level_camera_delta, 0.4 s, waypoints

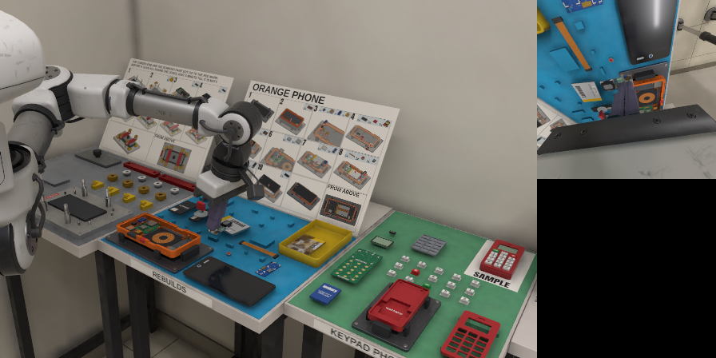R -91 473 895, -23 96 15, -59 -1 -81, 0. Base. Camera 550, 1 39 92, 100 -3 0

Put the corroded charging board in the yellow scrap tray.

R668501502500501499501 B500500500
